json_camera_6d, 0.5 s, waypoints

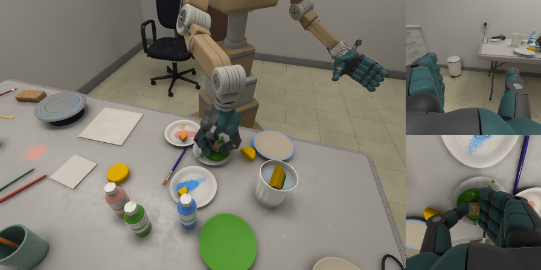R 55 36 719, -5 69 72, -90 -35 27, 22, tips 0 -24 179, 43 24 183, 14 24 183, -14 24 183, -43 24 183. L 728 -268 942, -13 78 -62, -99 -11 8, 156, tips 0 97 180, 43 -93 183, 14 -93 183, -14 -93 183, -43 -93 183. Camera 589, 1 -69 -72
{"right": {"position": [0.055, 0.036, 0.719], "rotation": [-0.439, 0.632, -0.639, -0.897, -0.348, 0.271], "gripper": 0.022, "thumb": [0.000, -0.024, 0.179], "index": [0.043, 0.024, 0.183], "middle": [0.014, 0.024, 0.183], "ring": [-0.014, 0.024, 0.183], "little": [-0.043, 0.024, 0.183]}, "left": {"position": [0.728, -0.268, 0.942], "rotation": [0.008, -0.621, -0.784, -0.991, -0.108, 0.075], "gripper": 0.156, "thumb": [0.000, 0.097, 0.180], "index": [0.043, -0.093, 0.183], "middle": [0.014, -0.093, 0.183], "ring": [-0.014, -0.093, 0.183], "little": [-0.043, -0.093, 0.183]}}

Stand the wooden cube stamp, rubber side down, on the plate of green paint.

{"right": {"position": [0.055, 0.047, 0.728], "rotation": [-0.438, 0.646, -0.625, -0.897, -0.359, 0.258], "gripper": 0.007, "thumb": [0.000, -0.016, 0.177], "index": [0.043, 0.020, 0.182], "middle": [0.014, 0.020, 0.182], "ring": [-0.014, 0.020, 0.182], "little": [-0.043, 0.020, 0.182]}, "left": {"position": [0.728, -0.268, 0.942], "rotation": [0.008, -0.622, -0.783, -0.991, -0.108, 0.076], "gripper": 0.156, "thumb": [0.000, 0.097, 0.180], "index": [0.043, -0.093, 0.183], "middle": [0.014, -0.093, 0.183], "ring": [-0.014, -0.093, 0.183], "little": [-0.043, -0.093, 0.183]}}
